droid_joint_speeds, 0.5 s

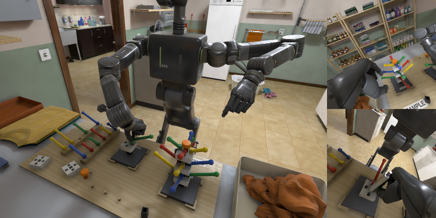R joints 82 0 -100 47 115 -106 -126, 443 -30 130, 0 -14 -99, -100 5 0, 0, tips 15 36 124, 16 58 125, 7 44 67, -10 41 59, -20 38 55. L joints 59 110 -61 137 80 -28 44, 355 330 311, 25 -35 -91, -97 0 -26, 18, tips 15 -24 124, 15 -69 125, 7 -43 74, -10 -40 66, -21 -39 59. Torso joints 376. Base. Camera 957 341 644, -79 -34 -50, -41 91 2

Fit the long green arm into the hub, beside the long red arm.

[-0.01, 0.09, 0.02, 0.17, -0.03, 0.14, 0.12, 1.00, 0.000, 0.000, 0.000, 0.000, 0.000, 0.000, 0.000, 0.000, 0.000, 0.000, 0.000, 0.000, 0.000, 0.000, 0.000, 0.00, 0.00, 0.00, 0.00, 0.01, 0.00, -0.01, 0.81, 0.000, 0.000, 0.000, 0.000, 0.000, 0.000, 0.000, 0.000, 0.000, 0.000, 0.000, 0.000, 0.000, 0.000, 0.000, 0.000, 0.000, 0.000, 0.000]
